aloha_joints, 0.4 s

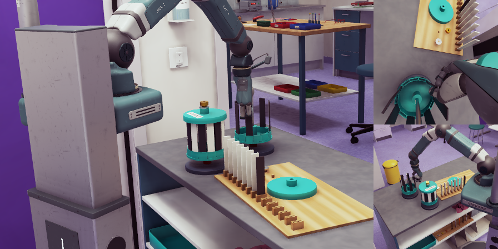R joints -1 53 84 43 156, 660 7 159, 55 25 -80, -73 -33 -60, 0, tips 17 46 121, 21 54 98, 4 58 104. Torso joints 767. Base. Camera -900 -1119 628, 71 65 -25, 66 -75 -6
[-0.013, 0.920, 1.465, 0.759, 2.728, 0.00, 0.017, 0.046, 0.121, 0.021, 0.054, 0.098, 0.004, 0.058, 0.104, 0.767, 0.000, 0.000, 0.000]

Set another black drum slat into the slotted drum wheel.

[-0.013, 0.927, 1.463, 0.752, 2.727, 0.00, 0.017, 0.051, 0.119, 0.022, 0.054, 0.098, 0.004, 0.057, 0.104, 0.767, 0.000, 0.000, 0.000]
